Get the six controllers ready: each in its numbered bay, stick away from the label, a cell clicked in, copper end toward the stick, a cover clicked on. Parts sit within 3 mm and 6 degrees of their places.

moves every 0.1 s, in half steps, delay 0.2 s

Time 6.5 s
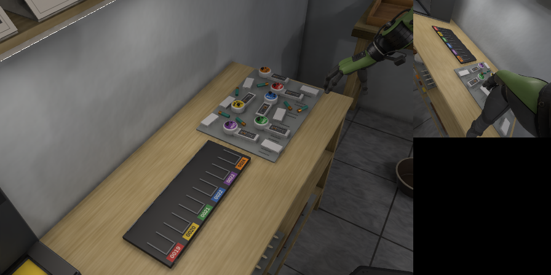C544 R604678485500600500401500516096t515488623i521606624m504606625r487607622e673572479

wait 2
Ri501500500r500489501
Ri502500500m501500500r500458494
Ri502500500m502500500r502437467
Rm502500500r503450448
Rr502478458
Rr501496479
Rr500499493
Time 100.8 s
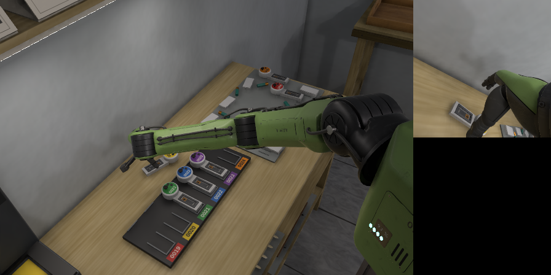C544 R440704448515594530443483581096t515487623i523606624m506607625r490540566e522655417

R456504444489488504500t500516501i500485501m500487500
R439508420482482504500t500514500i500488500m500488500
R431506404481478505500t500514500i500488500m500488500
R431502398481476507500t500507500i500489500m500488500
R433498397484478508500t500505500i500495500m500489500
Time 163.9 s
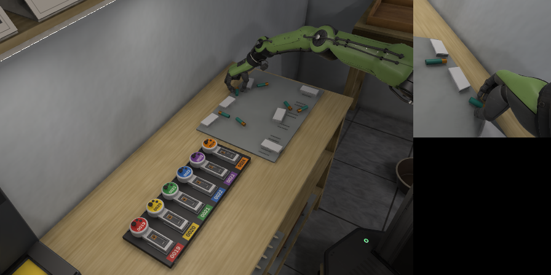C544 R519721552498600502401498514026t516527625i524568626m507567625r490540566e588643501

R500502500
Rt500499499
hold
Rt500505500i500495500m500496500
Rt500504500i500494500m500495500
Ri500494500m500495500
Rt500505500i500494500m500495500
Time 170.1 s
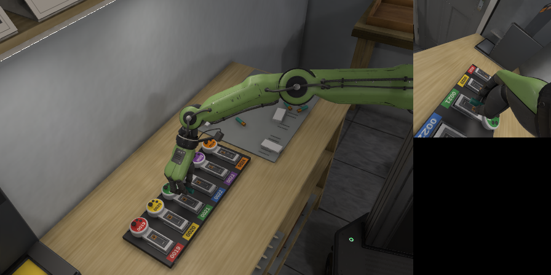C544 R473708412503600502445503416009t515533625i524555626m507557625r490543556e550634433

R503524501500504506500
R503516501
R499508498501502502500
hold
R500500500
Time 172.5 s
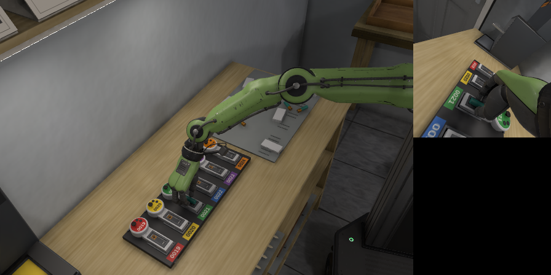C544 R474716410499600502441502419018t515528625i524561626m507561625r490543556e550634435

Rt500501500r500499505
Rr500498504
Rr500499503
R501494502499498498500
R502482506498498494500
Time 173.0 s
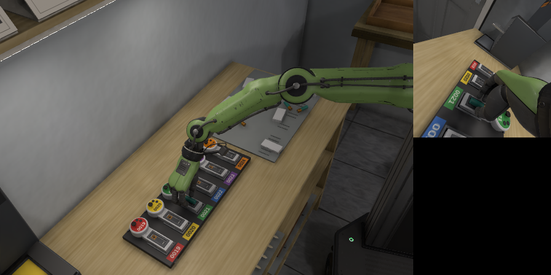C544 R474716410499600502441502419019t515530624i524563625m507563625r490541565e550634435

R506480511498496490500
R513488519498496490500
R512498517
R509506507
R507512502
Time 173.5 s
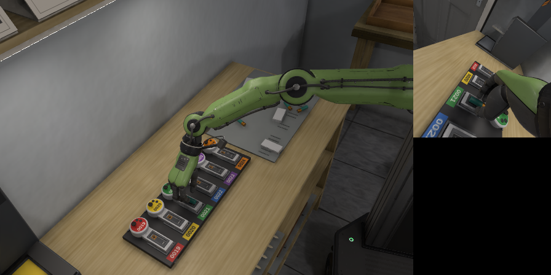C544 R475713412504600502443504418019t515530624i524563625m507563625r490540566e550635435

R506518500
R506520500
R506520500m500501501
R507516502
Ri500500501m500504503
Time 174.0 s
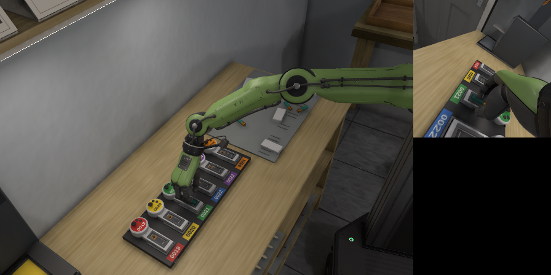C544 R477715413505600501443504418018t515530624i524563625m506561623r490540566e551635436

R503508503m500504504
R499496504m500505504
R497484503501498496500m500505504
R497476503501498496500m501505503
R500476500501498496500m500501500
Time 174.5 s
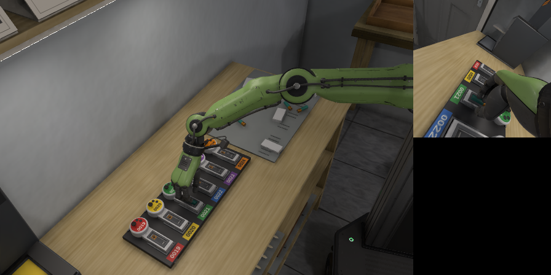C544 R477714413505600501443504418018t515530624i524564626m506561625r490540566e551635436

Rm500498498
hold
hold
R500486500499498498500t500496500i500504500m500503500
R502470499499494496500
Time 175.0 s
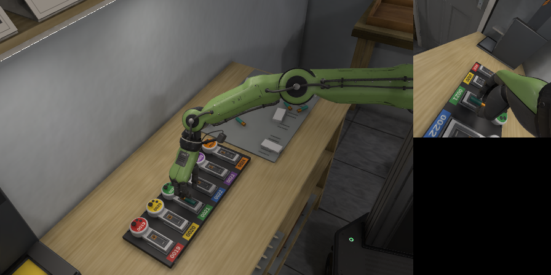C544 R477711413508600501444505417019t515530624i524564626m506564626r490540566e550634435

R513464495499480496500t500497500m500503500
R526468490497464499500
R535482490494454502500
R538494488491452503500
R536500489491456503500
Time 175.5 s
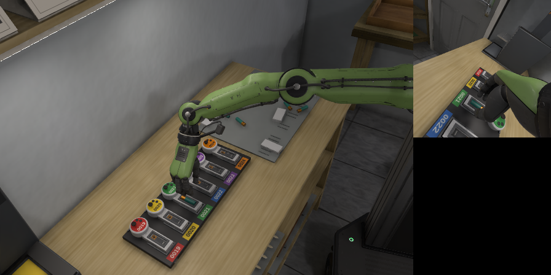C544 R479704412510599501458505410026t515526624i524567626m506567625r490540566e550633433

R530498489491464505500
R521498492493476505500
R513498495494486502500
hold
R504500499500498500500
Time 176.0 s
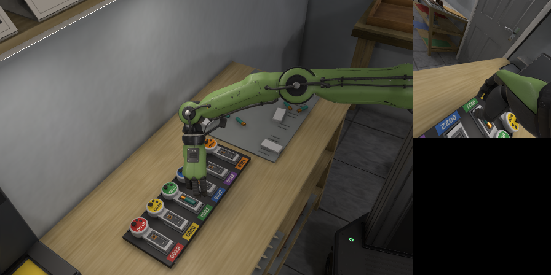C544 R487703409506600496492497400026t515526624i524567626m506567625r490540566e550634434

R502500499
hold
B501500499
B507500493
B519500480
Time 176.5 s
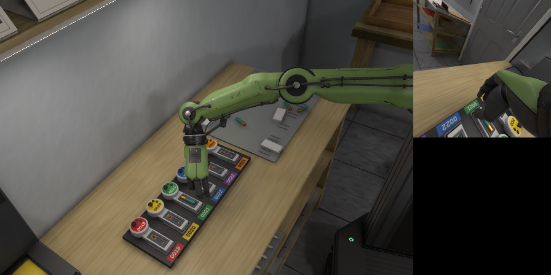C544 R488703409506600496496496400026t515526624i524567626m506567625r490540566e550634435

R500500500 B533499466
B545498453
R499502498 B554497444
R500502500 B559497439
B561496437
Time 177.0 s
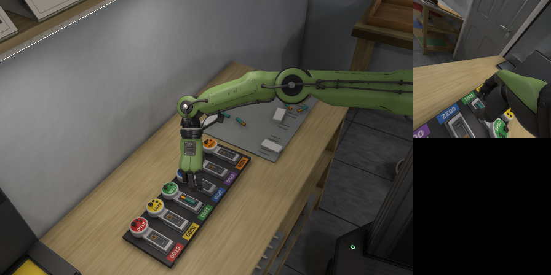C544 R483703416505600495484496401026t515526624i524567626m506567625r490540566e548634434

R500500500 B561496437
B557497443
B549498452
B538498461
B525499473
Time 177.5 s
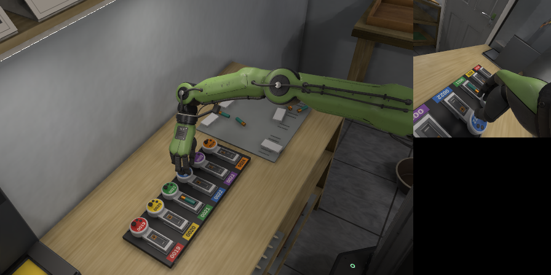C544 R475703431504600494462496408026t515526624i524567626m506567625r490540566e543634434

R503498501 B512499488
R501498497 B503500492
B499500481
R501498504 B499500464
B500500449
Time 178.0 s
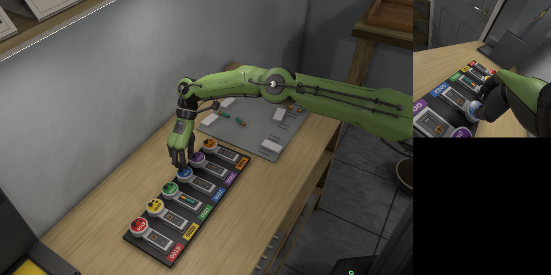C544 R474703438504600494455496411026t515526624i524567626m506567625r490540566e541634435

R501500504 B500500438
R503500501 B500500432
B500499430
B500499432
B500499438
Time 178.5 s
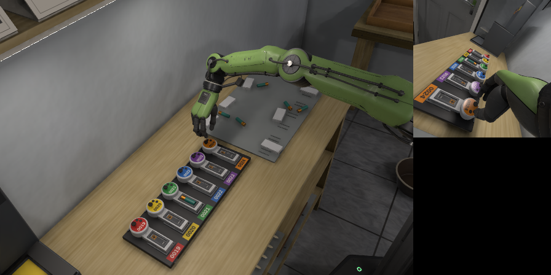C544 R490703470502600493439496421026t515526624i524567626m506567625r490540566e555634455

B500499448
B500499461
B499499476
R497500497
R496500495
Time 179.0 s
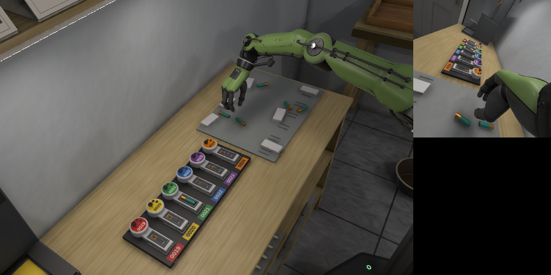C544 R516703504501600493423496436026t515526624i524567626m506567625r490540566e576634474

hold
hold
hold
R504510499 B500500500
R508524497
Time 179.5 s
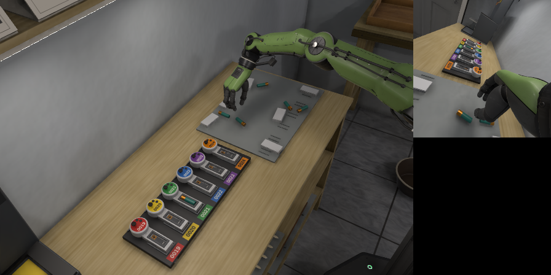C544 R517703504501600493423496437026t515526624i524567626m506567625r490540566e577634475

R512544498503502501500
R516560498505504502500
R515564499508506504500
R508558497508508504500
R501542497506508504500
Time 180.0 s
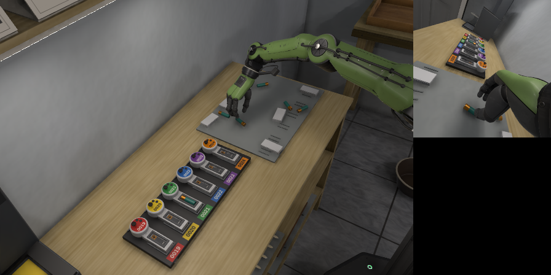C544 R520714504500600495421497438026t515526624i524567626m506567625r490540566e580637476

R500526500505506502500
R500514500
R500506500
hold
R500500500500500500500
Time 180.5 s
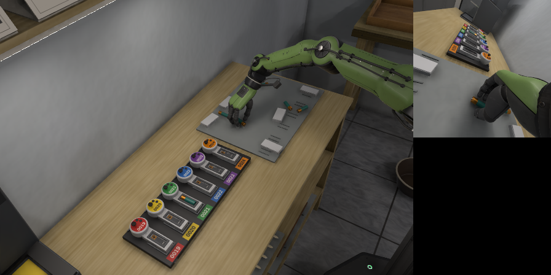C544 R520723504497600500418498442026t515526624i524567626m506567625r490540566e583639477

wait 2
Rt500505500i500493499m500495500
hold
Rt500505500i500494500m500495500
Rt500505500i500495500m500495500
Rt500505500i500495500m500495500
Rt500505500i500494500m500495500
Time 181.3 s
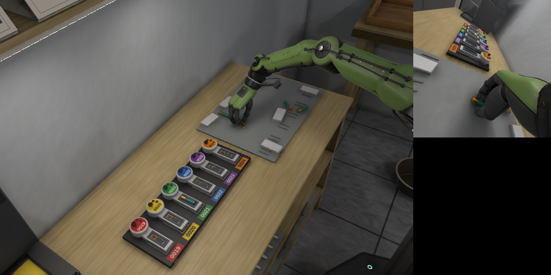C544 R520723504497600500418498442017t515530625i524561626m506562625r490540566e583639477

R499502498i500499500m500494500
Rt500505498i499498499m500498499
Rt501512497i499496498m500497498r500500499
Rt502517494i498493497m500495496r500500497
Rt502519494i498492497m499493496
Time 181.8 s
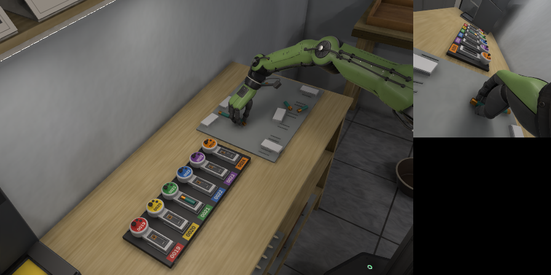C544 R520722504497600500418498442011t515531625i524557626m506557626r490540566e583639477

Rr500500497
Rr500500497
hold
Rr500500497
R500498500
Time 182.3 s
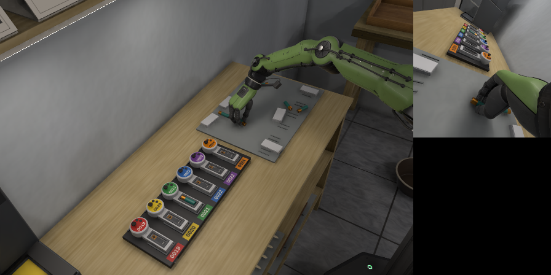C544 R520723504497600500418498442009t515533624i523557625m506557625r490541561e583639477

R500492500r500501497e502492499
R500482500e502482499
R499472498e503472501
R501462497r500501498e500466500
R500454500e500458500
